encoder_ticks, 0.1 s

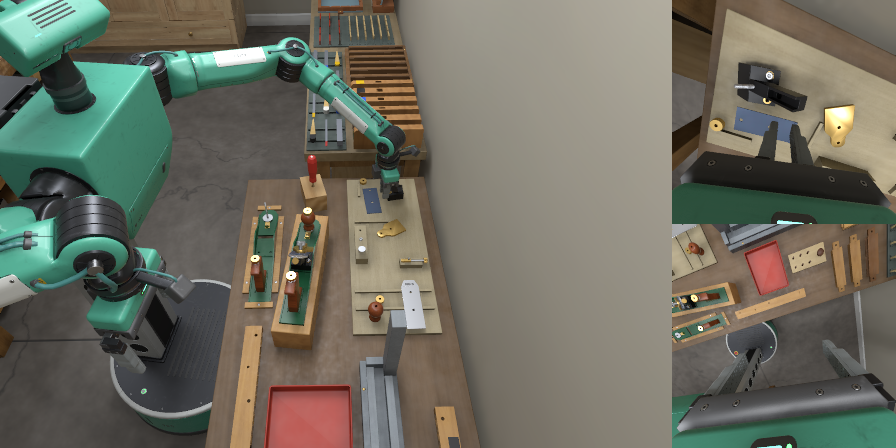R joints 14 118 9 118 126 -97 29, 376 -438 523, 0 0 -100, 0 -100 0, 110. L joints 83 37 -110 66 96 -66 47, 706 326 78, -1 -1 -100, 32 -95 0, 18. Torso joints 688. Base. Camera 687 -718 1116, -9 65 -76, 99 12 -1
2204,3391,2156,3391,3478,948,2379,110,2993,2464,793,2794,3136,1302,2585,18,688,0,0,2048

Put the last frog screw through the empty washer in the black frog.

2204,3390,2155,3391,3477,949,2379,110,3011,2442,774,2867,3119,1309,2678,18,688,0,0,2048
